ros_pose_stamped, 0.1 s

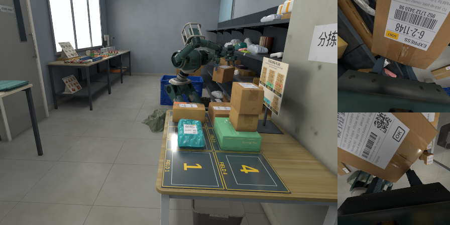R 351 24 974, -4 -4 -100, 70 -71 0, 60. L 414 232 980, 17 4 -98, -99 -2 -17, 43. Base. Camera 1627 -1943 1307, -66 67 -34, 71 71 3
right_pose: {position: {x: 0.3514, y: 0.0240, z: 0.9743}, orientation: {x: 0.924, y: 0.380, z: -0.027, w: 0.013}}
right_gripper: {position: 0.0596}
left_pose: {position: {x: 0.4141, y: 0.2323, z: 0.9796}, orientation: {x: -0.712, y: 0.696, z: -0.045, w: 0.075}}
left_gripper: {position: 0.0434}
base: {forward: 0.0000, left: 0.0000, turn_left: 0.000}

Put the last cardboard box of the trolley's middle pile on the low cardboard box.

right_pose: {position: {x: 0.3505, y: 0.0308, z: 0.9851}, orientation: {x: 0.920, y: 0.390, z: -0.020, w: 0.011}}
right_gripper: {position: 0.0540}
left_pose: {position: {x: 0.4128, y: 0.2255, z: 0.9893}, orientation: {x: -0.718, y: 0.690, z: -0.048, w: 0.072}}
